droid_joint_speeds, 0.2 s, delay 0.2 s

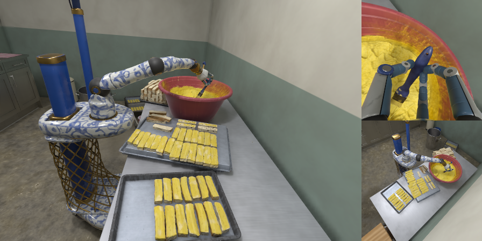R joints 3 64 67 63 98 -34 -52, 757 372 1115, 66 47 -59, 53 -85 -8, 16, tips 0 -26 147, 7 8 142, -7 9 142. Torso joints 585. Base. Camera 455 -985 1489, 7 88 -47, 100 -4 7

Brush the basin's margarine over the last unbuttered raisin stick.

[0.26, -0.12, 0.33, -0.36, 0.44, -0.60, -0.62, 1.00, 0.000, 0.000, 0.000, 0.000, 0.000, 0.000, 0.000, 0.000, 0.000, 0.000, 0.000, 0.000, 0.00]
